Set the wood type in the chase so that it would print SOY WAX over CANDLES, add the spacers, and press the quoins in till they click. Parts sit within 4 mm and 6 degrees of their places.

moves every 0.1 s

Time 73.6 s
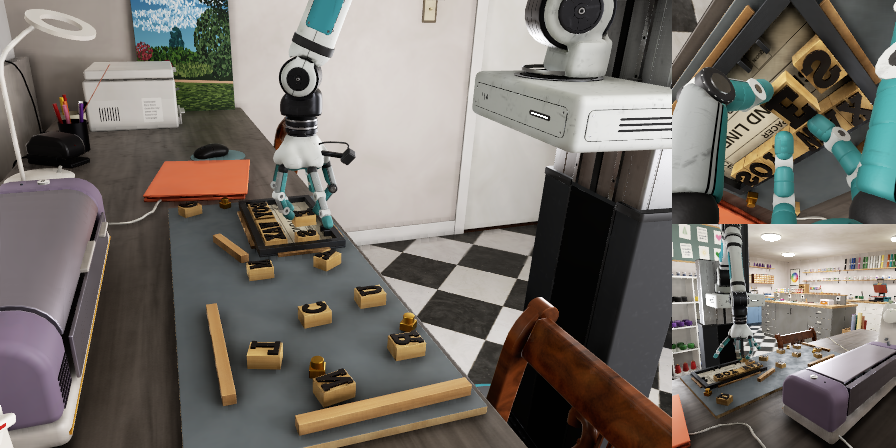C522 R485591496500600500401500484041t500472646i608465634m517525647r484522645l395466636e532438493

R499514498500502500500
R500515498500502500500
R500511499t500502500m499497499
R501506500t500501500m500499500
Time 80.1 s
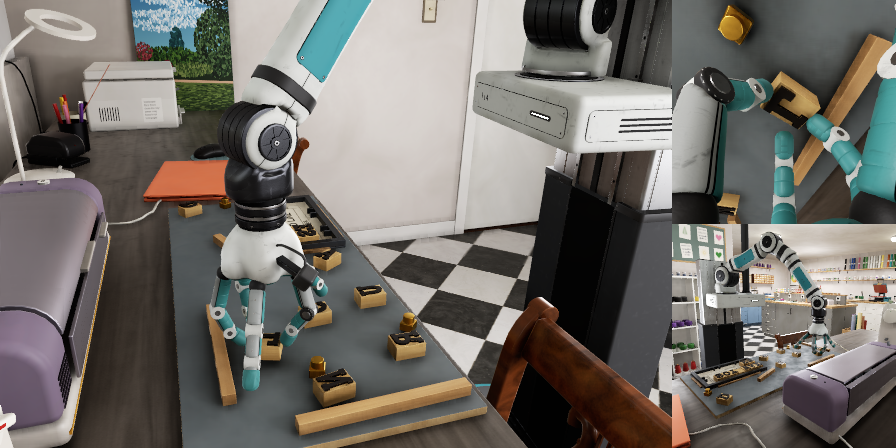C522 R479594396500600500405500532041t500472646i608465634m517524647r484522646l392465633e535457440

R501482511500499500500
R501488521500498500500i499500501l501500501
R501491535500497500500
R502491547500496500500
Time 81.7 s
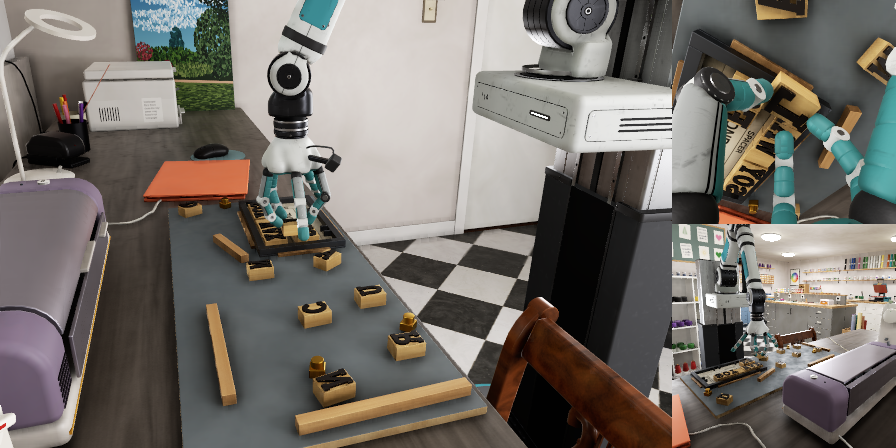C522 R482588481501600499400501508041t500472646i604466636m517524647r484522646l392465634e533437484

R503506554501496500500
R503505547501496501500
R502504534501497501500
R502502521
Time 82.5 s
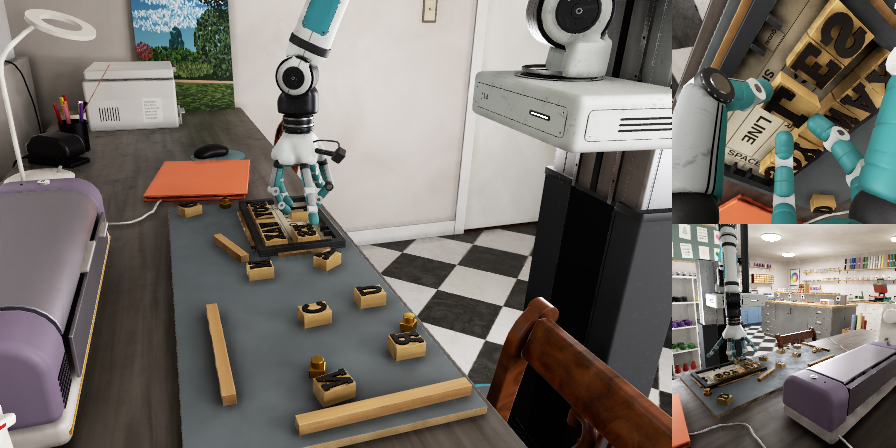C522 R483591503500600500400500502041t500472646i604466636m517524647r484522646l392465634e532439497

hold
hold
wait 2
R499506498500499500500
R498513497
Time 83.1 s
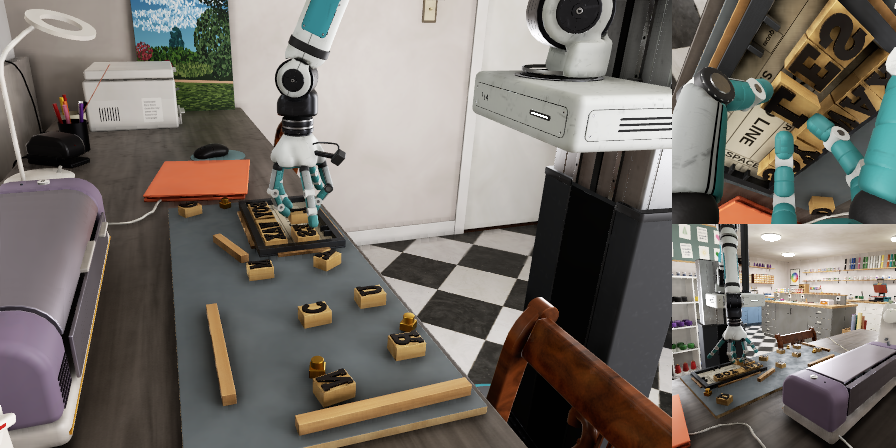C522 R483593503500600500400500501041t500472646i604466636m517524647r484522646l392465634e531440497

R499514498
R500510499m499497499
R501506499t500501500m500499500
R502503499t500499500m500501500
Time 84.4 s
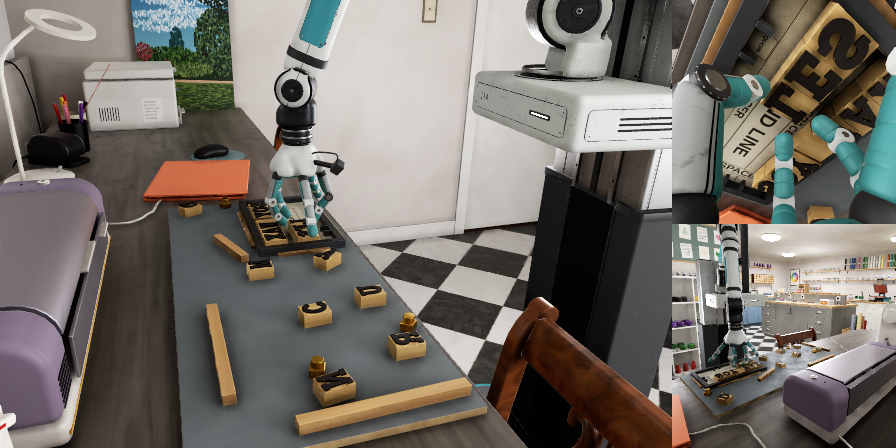C522 R482595502500600500400500501049t500468647i604466636m520528647r482525646l392465634e528443496

R492486504500498500500t500498500i503499498m501501500r499502500l498499498
R482489508499496500500i506498496m499499500r499502501l496499497
R469489513499493500500i506498495l496499496
R459489518500491500500i505499496r499501501l496499496
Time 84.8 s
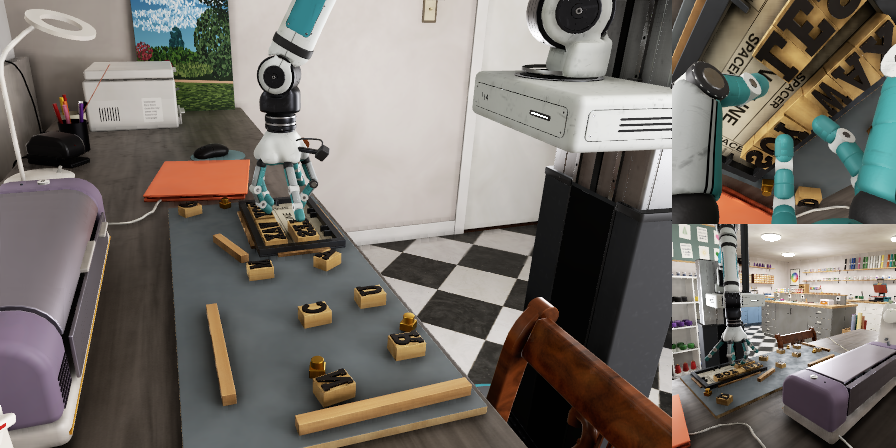C522 R472590506500600499400500493051t500467647i610464631m520528647r481527646l390464632e529442498

R452491521500490500500
R447494522500489500500m500499500
R446498523500488500500i504499496l499500499
R447502523500488501500
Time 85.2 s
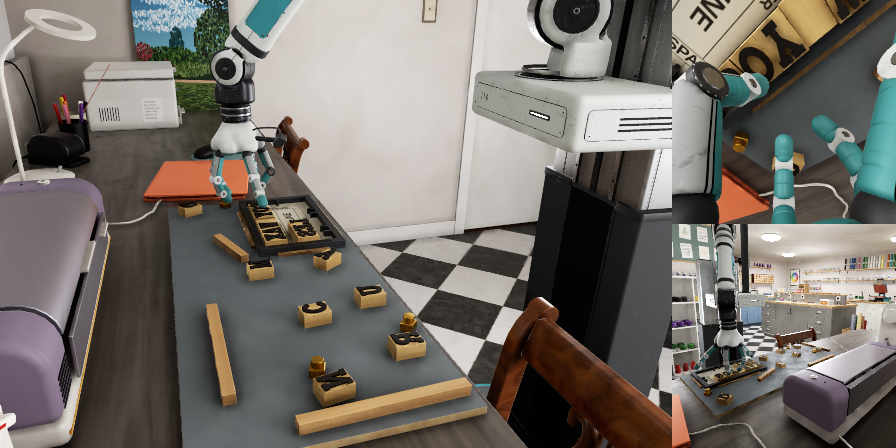C522 R449589516501600499403501476051t500466647i610464632m520527647r481527647l388464629e522453502

R449505521500489501500
R450507520501489501500
R455507519501490501500i502499498
R461507516500492501500
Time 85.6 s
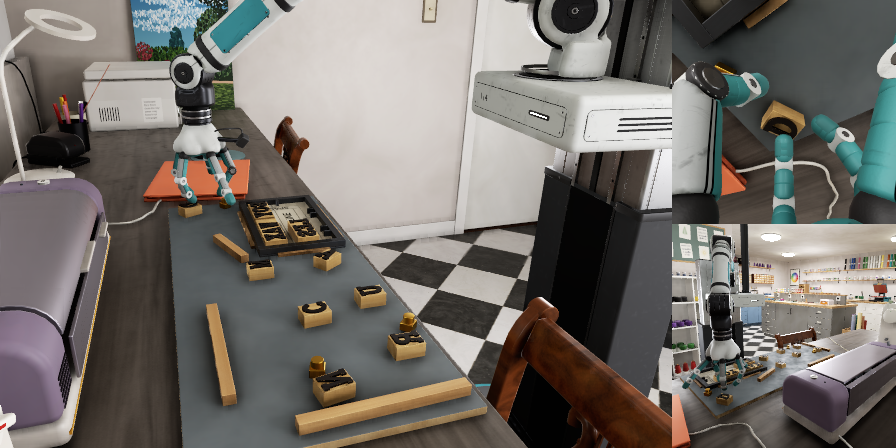C522 R428592524501600500408501461051t500466647i610464631m520527647r481527647l388464629e514473506

R469506513500494501500i503499497
R477504509500495502500
R486501505500497502500
R495500502
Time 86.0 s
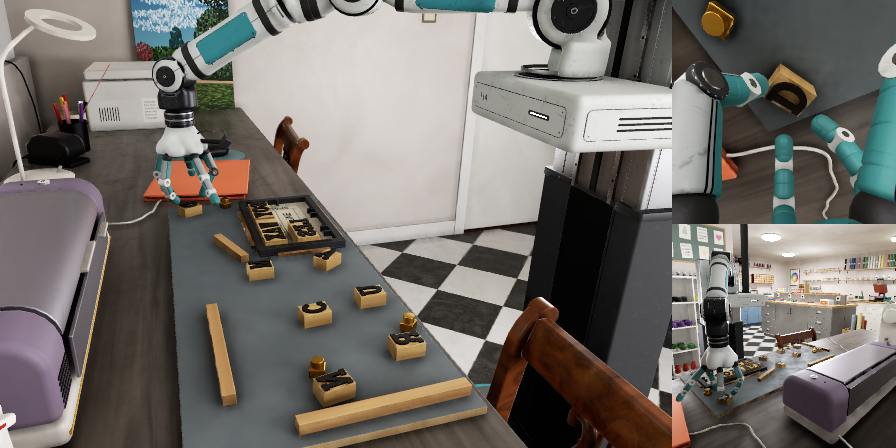C522 R419594528500600499410500456051t500466647i611464631m520527647r481527647l388464629e511489507

hold
hold
hold
R502504500501498500500
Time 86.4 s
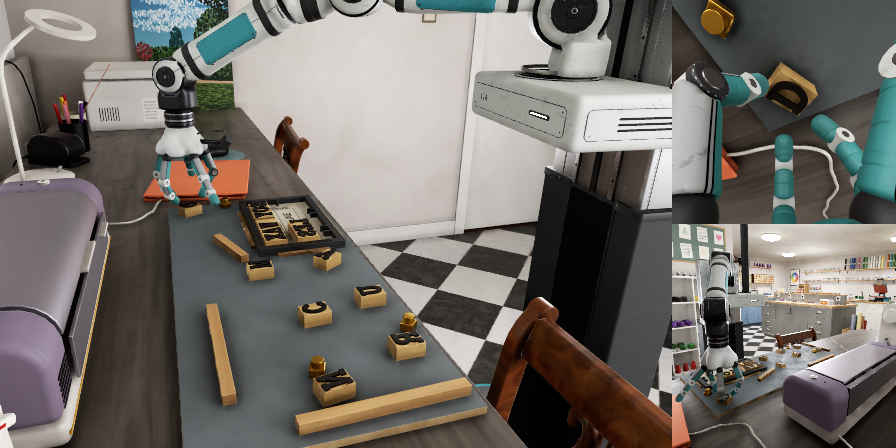C522 R419594528500600499410500455051t500466647i611464631m520527647r481527647l388464629e511490508

R502508499t500502500i502499498m499499500r501498500
R502510499t500505500m497496500r503496500
R501507500500499500500t500505500r503496500
R501503500t500505500m497496500r503496500
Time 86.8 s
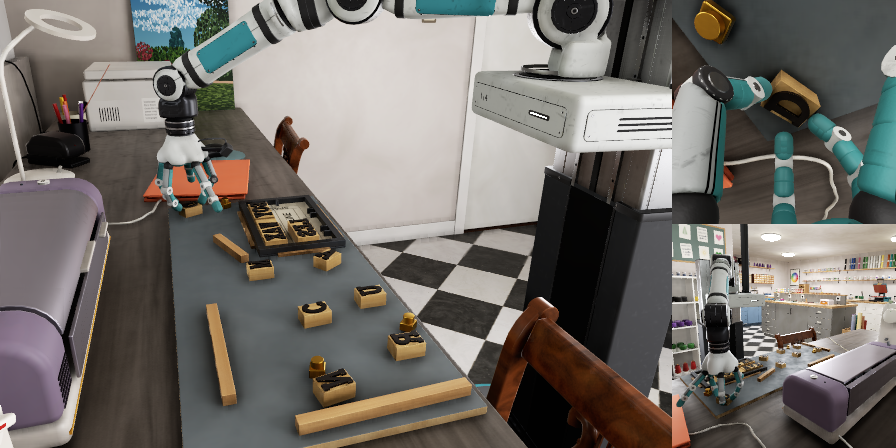C522 R420598528500600500412500453043t500471647i612463630m518524647r483524647l388464629e510493507

Rt500503499i500500499m498498499r502498499l501500501
Ri498501501l503501503
Rt500503499i498501502m498497499r501498499l504501504
Ri499500501l505502504
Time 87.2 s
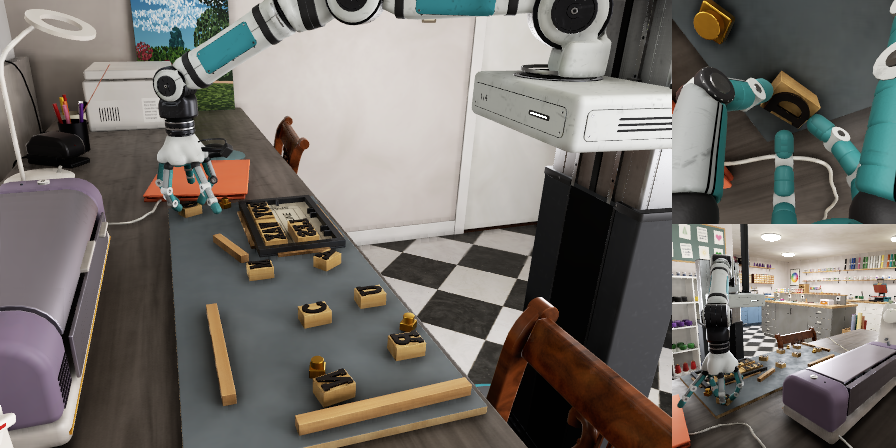C522 R420598528500600500412500453040t500472647i608465634m517524647r484521646l390464632e510493507

R501494500i501500499l505502504
R501487500
R501480500
R503477499
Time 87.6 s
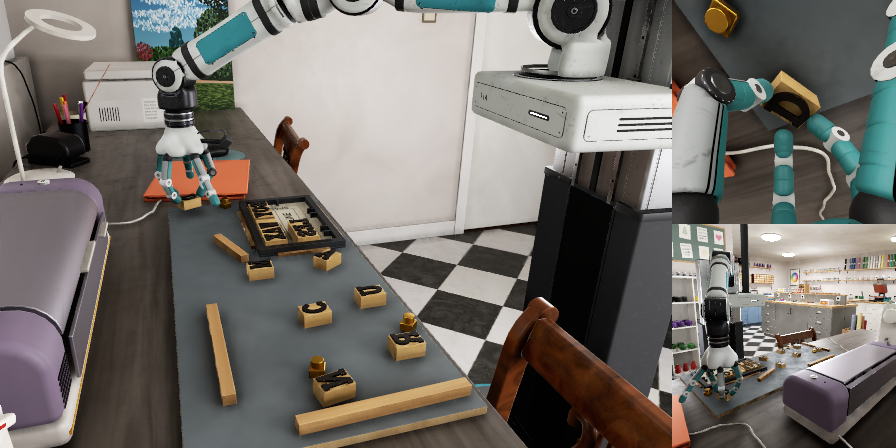C522 R420593528500600500412500453040t500472647i606466635m517524647r485521646l394466635e511489507

R510482497500502500500
R519487495500505500500
R530488492500507500500
R539488489500508500500
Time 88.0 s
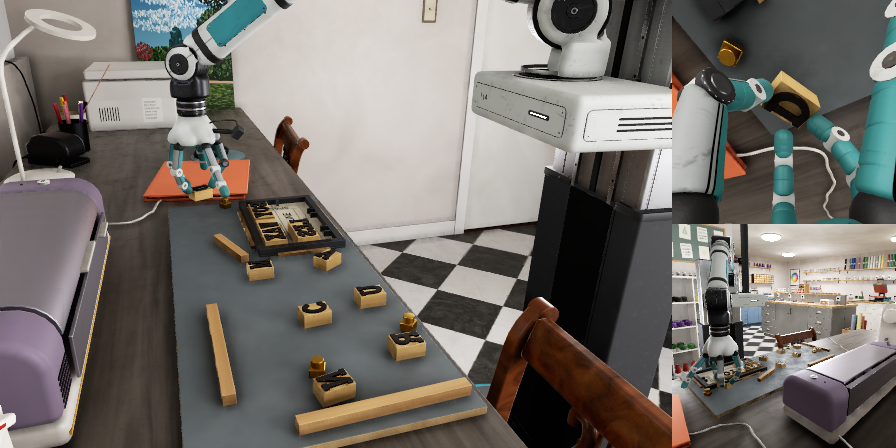C522 R429587525500600500408500460040t500472647i606466636m517524647r485521646l394466635e514474506

R546490487499510499500
R551493486499512499500
R554497486499513499500
R555501485499512499500
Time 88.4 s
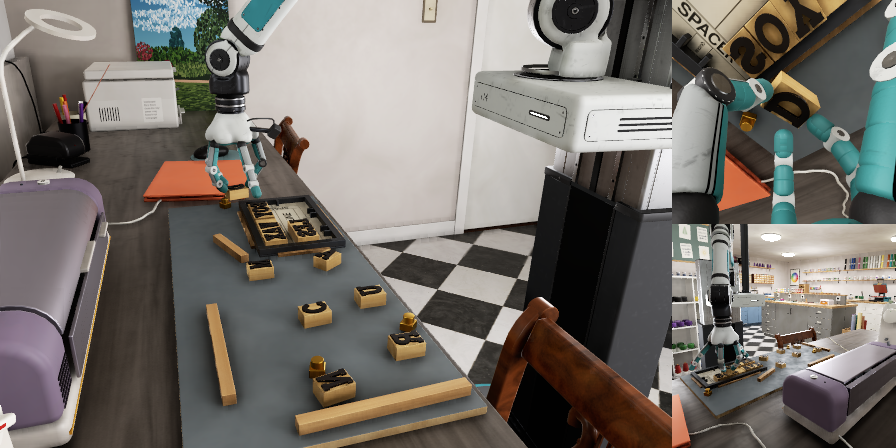C522 R451585519500600499403500477040t500472647i606466636m517524647r485520646l394466635e522454504

R554505485500512499500
R554507485500512499500i502499498m499496499l501500501
R550508487499511499500
R544508489499510499500
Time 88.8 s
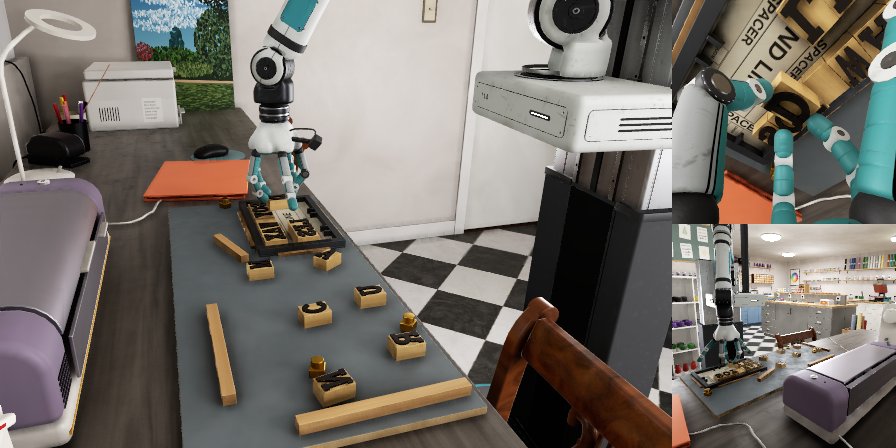C522 R473589513500600499400500494040t500472647i605466636m517524647r485520646l395466635e529443502

R532506492499507499500
R522504494500505499500
R512502497500503500500
hold
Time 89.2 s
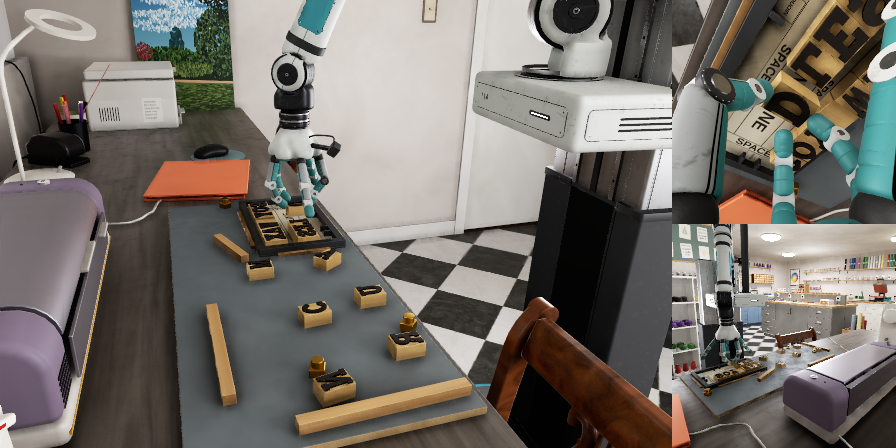C522 R481591510500600498400500501040t500472647i604466637m517524647r485520646l395466636e532440501

hold
hold
hold
R499506499500499500500
R498513498
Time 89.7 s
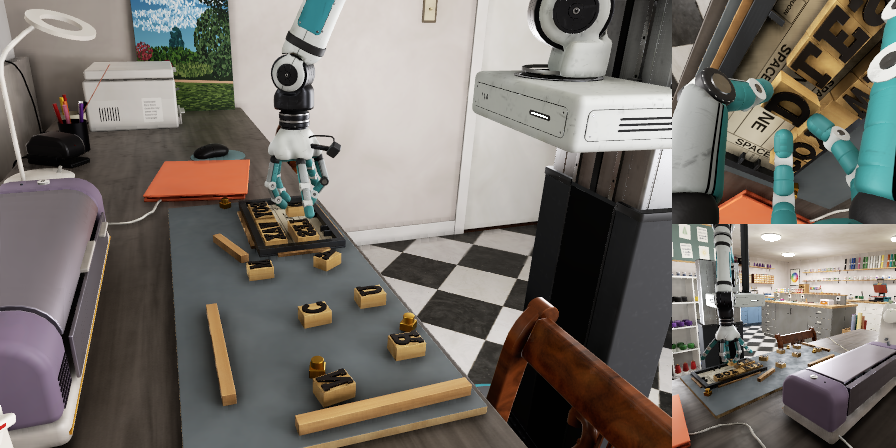C522 R481592510501600498400501501040t500472647i604466637m517524647r485520646l395466636e531441501

R498515499500499500500
R500511499t500502499i503499498m499497499
R501506499t500501500i501500499m500499500
R502503499t500499500i499500500m500501500
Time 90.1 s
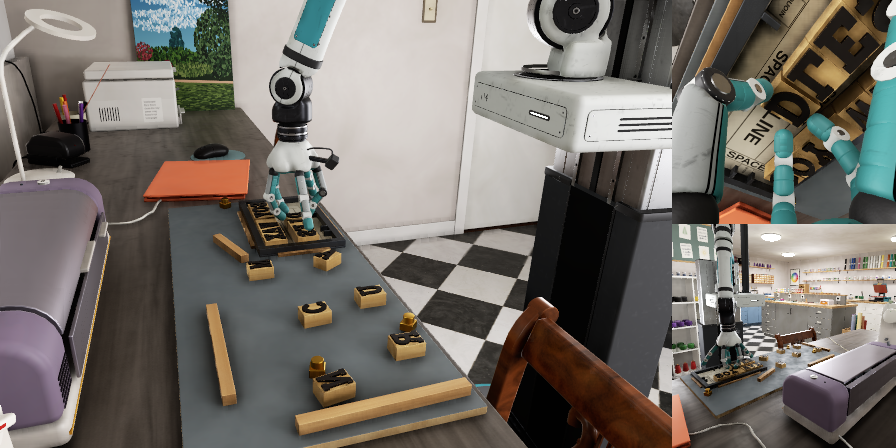C522 R480597510501600498400501500040t500472647i605466636m517524647r485520646l395466636e528445501

Ri499500501r499501500
Rt500499500m501501500
Rt500499500m501501500r499502500
Rt500497500m502502500r498503500
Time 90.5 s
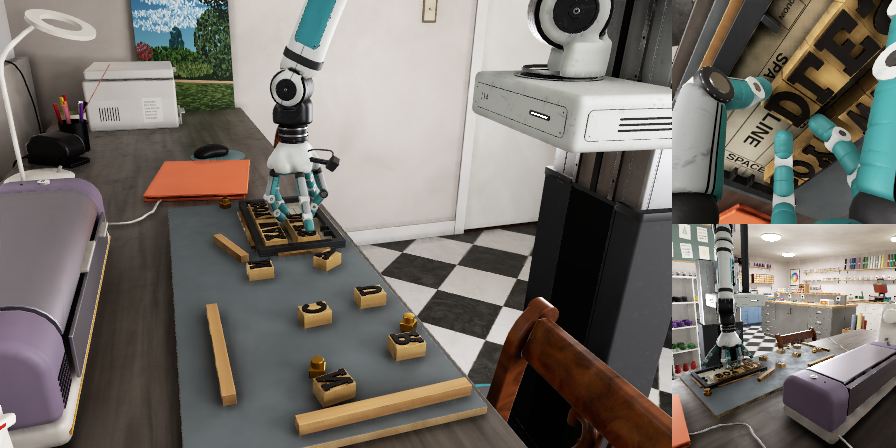C522 R480597510501600498400501500043t500470647i605466636m518526647r484522646l395466636e528445501

Rt500497500r498503500
Ri504499497r498503501l496499497
R500498500i506498495m500500499l494498495
R500493500t500499500r498503501l494498495
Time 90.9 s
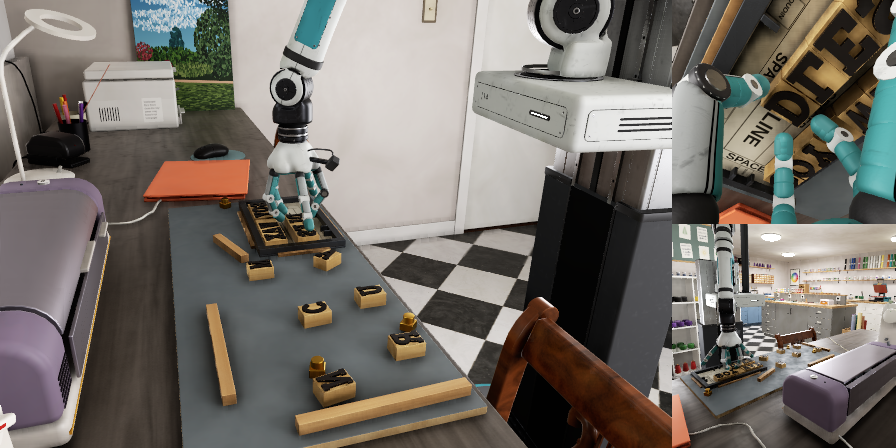C522 R480597509501600498400501500048t500468647i608465634m519527647r482525646l391465633e528445501

R501487499i504499496m500500499l495498496
R503488491500498500500i504499497
R505491480500496500500
R507493465499494500500l499500499
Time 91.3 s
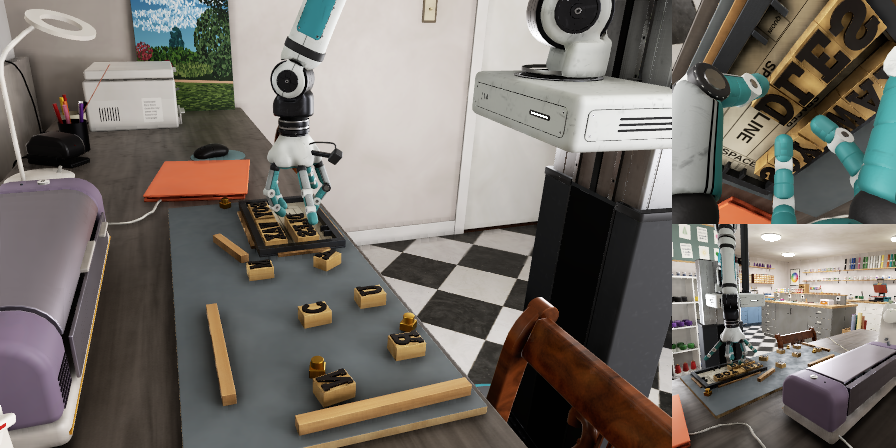C522 R481593503501600498400501496050t500467647i611464631m519527646r480527647l389464631e530441498

R508491454499493500500
R510492447499491500500
R510493443499490501500
R511494441499490501500
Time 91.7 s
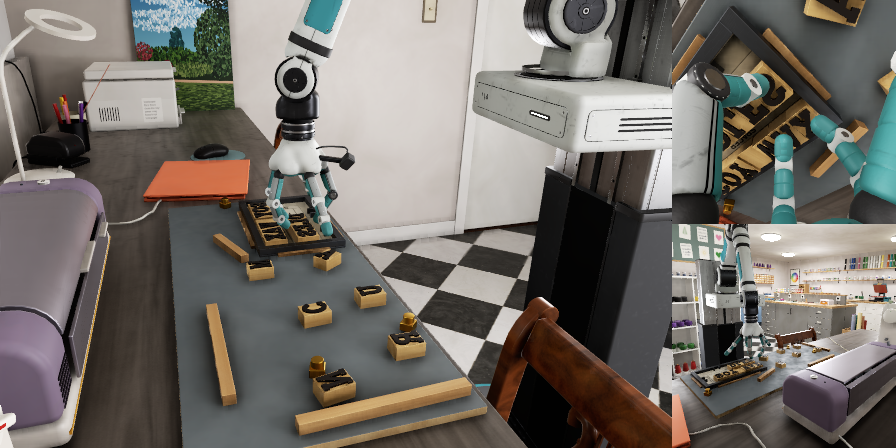C522 R485590480500600498402500482050t500467647i612464629m519527646r480527647l389464631e533437486

R512495441499490500500
R511496441499490500500
R510497441498490500500
R510499441498490500500
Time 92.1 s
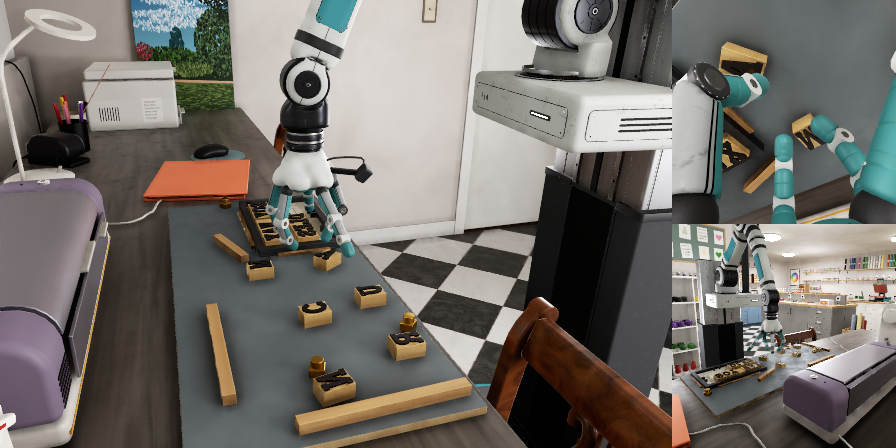C522 R489588454500600497405499468050t500467647i612464629m519527646r480527647l389464631e536436472

R511500442498490500500
R511501442498490500500
R511501442498490500500
R510502441499490500500
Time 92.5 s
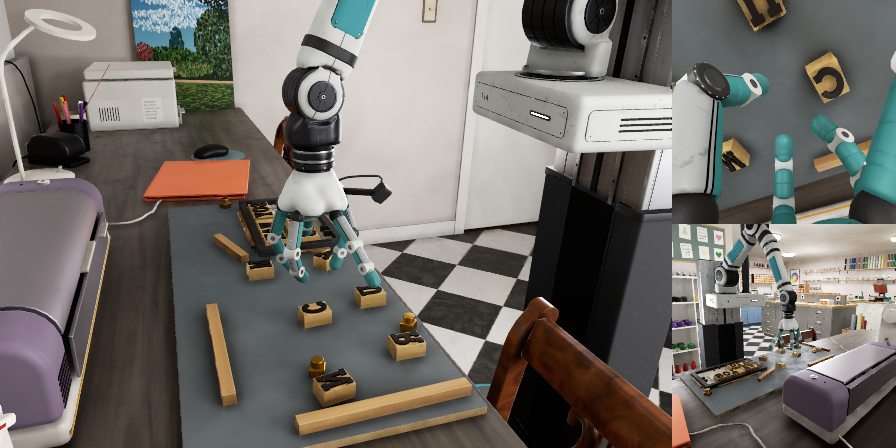C522 R494589428501600496411499454050t500467647i612464629m519527646r480527647l389464631e539439458

R510503441499490500500
R510503442498490499500
R511504442498490499500
R511505442498490500500
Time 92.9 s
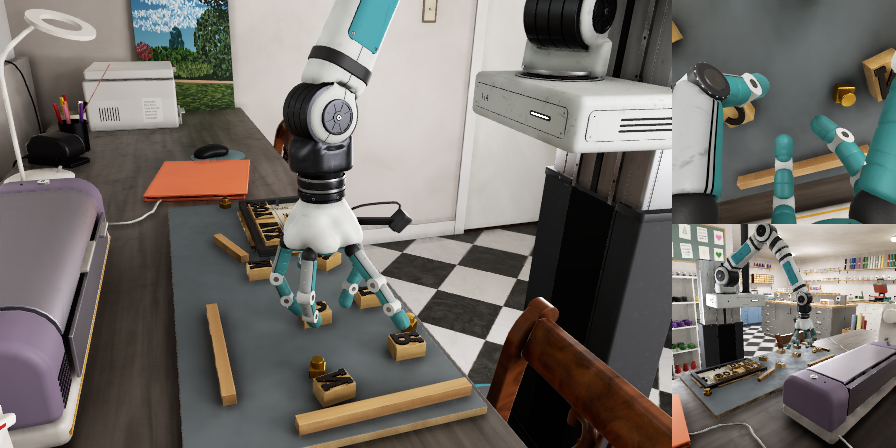C522 R498591402502600495419499441050t500467647i612464629m519527646r480527647l389464631e542444444

R510505443498490500500
R509504448498491500500
R508503456499493500500
R506502468499495500500
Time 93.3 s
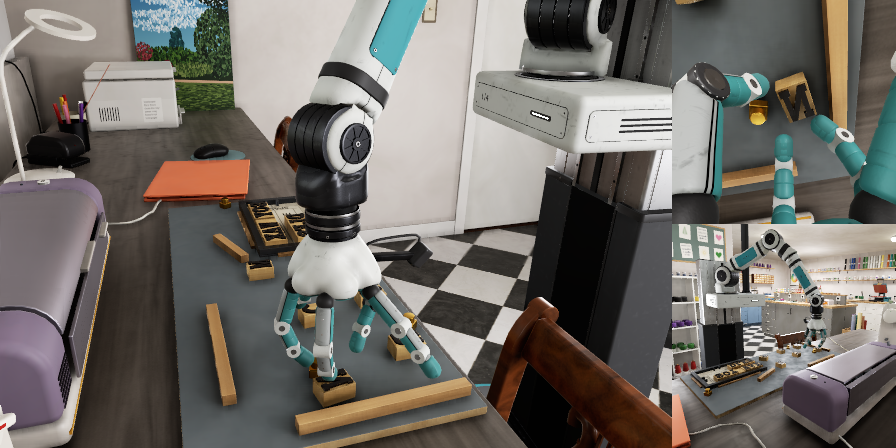C522 R501593380503600495427499432050t500467647i612464629m519527646r480527647l389464631e545452433

R504501480499496500500
R503499491
hold
hold
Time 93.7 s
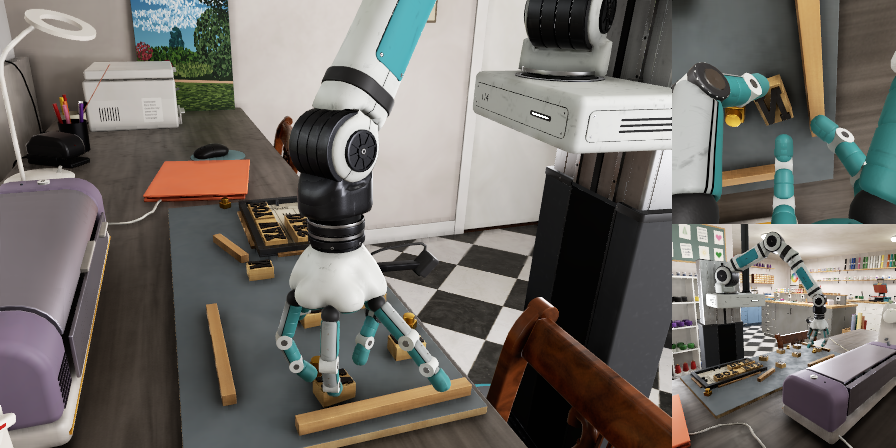C522 R502594376503600494429498430050t500467647i612464629m519527646r480527647l389464631e545454431

hold
hold
hold
R500499502
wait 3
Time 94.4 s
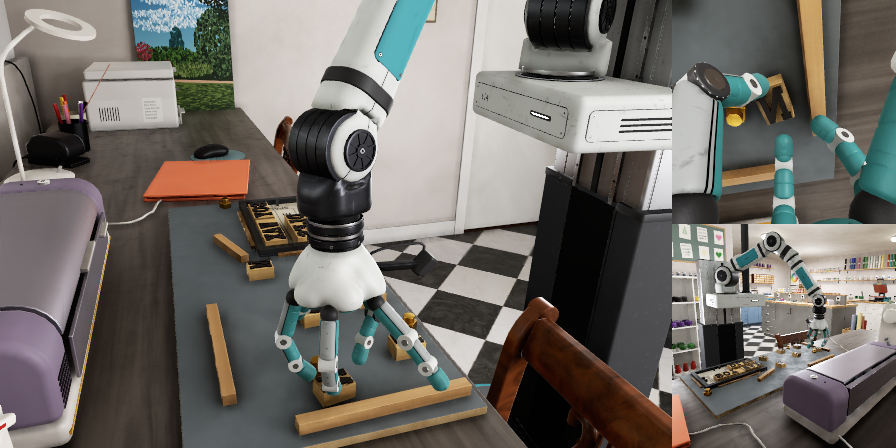C522 R502594376503600494429498430050t500467647i612464629m519527646r480527647l389464631e545454431

R501505501
R500510501t500503500m500499501r501498500
R500510501t500506500m498497501r503496500
R501507502m498496500
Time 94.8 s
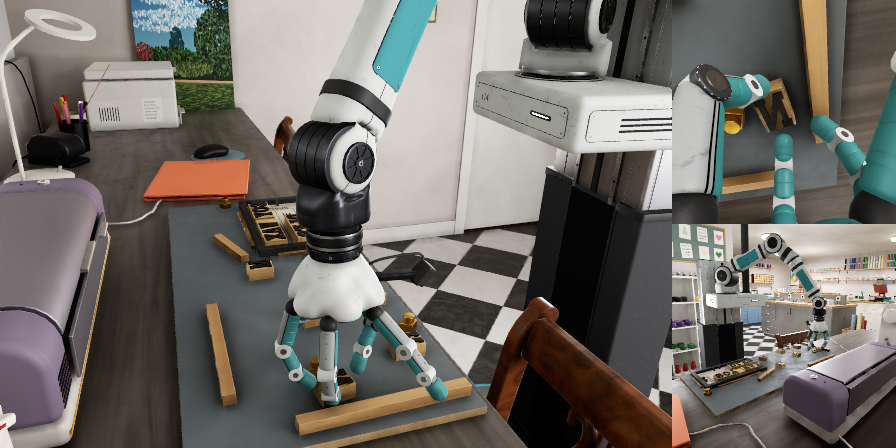C522 R502597376503600494429498430047t500469647i612464629m519526647r481525647l389464631e544457430

R501504502t500502500m498498500r501499500
Rt500503499i498501502m498498499r502498499l500500499
Ri496501504l501500501
Rt500504499i495502505m498498499r502496499l502500501
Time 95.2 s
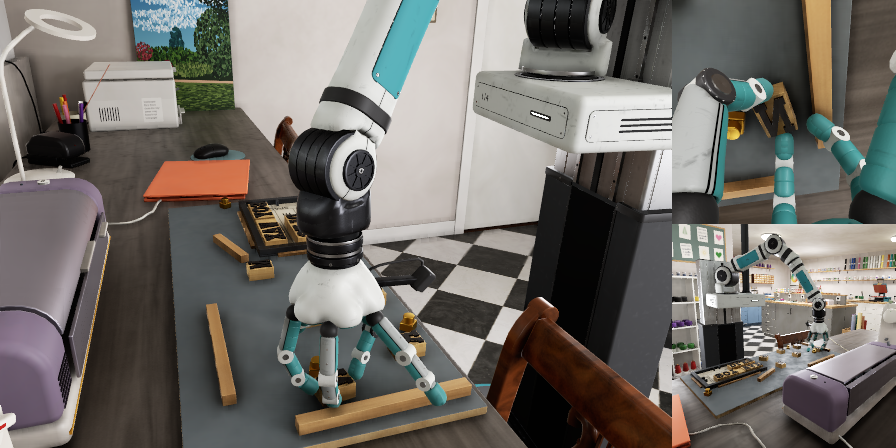C522 R502599377503600494429498430042t500472647i611464631m517524646r483525647l391465632e544458429

R501497501l501500500
R501493501t500503499i499500501
R501488501l503501503
R501482501
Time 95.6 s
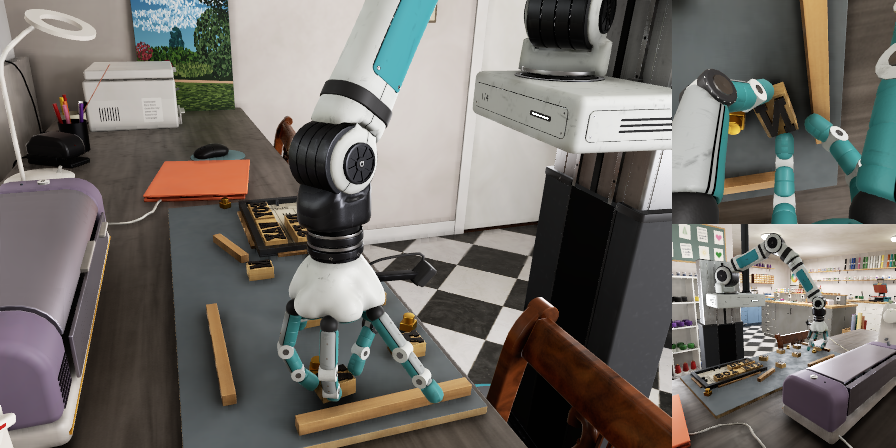C522 R502596376503600494429498430041t500473647i608465634m516522646r483525647l392465633e545456430

R501479503500501500500
R499483510500506500500l500501500
R497490520500513500500l498500498
R494493534500522500500
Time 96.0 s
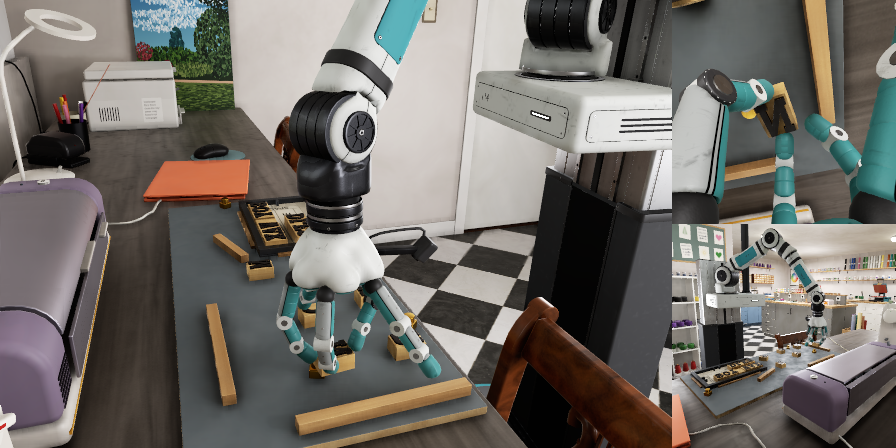C522 R501590381503600494422498437041t500473647i609465633m516522646r483525647l395466636e546450434

R493492545501529500500
R492492553501534500500
R491492557501538500500
R491493559502539500500
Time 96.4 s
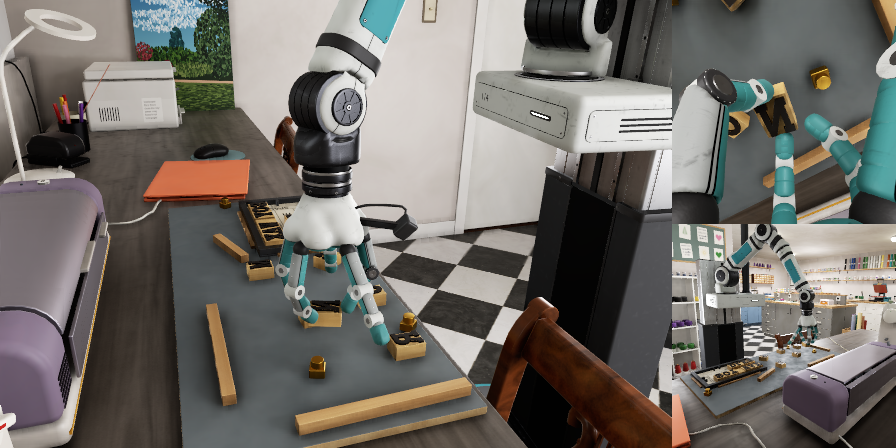C522 R497587402499600494402498482041t500473647i609465633m516522646r483525647l396467637e544442445

R491495558502538500500
R491497558502538500500
R491497558501539499500
R491498558501539499500
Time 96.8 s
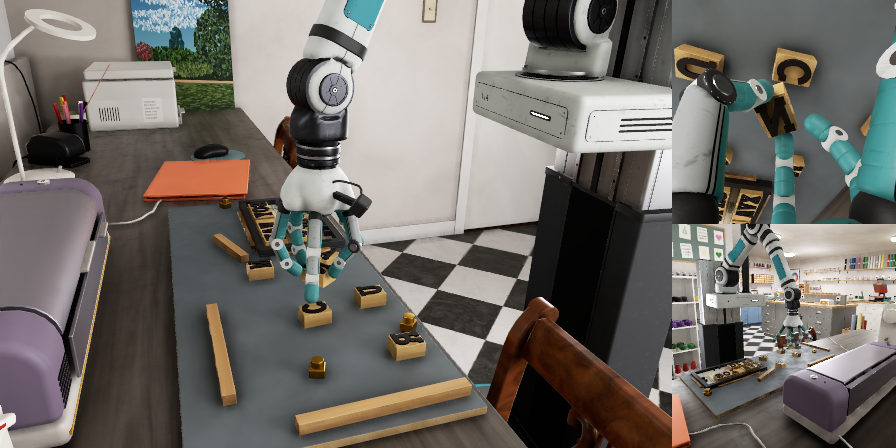C522 R493585427498600496408499539041t500473647i609465633m516522646r483525647l396467637e542436457

R490499558501539499500
R490500558501538499500
R490500558501538499500
R491501559501539499500
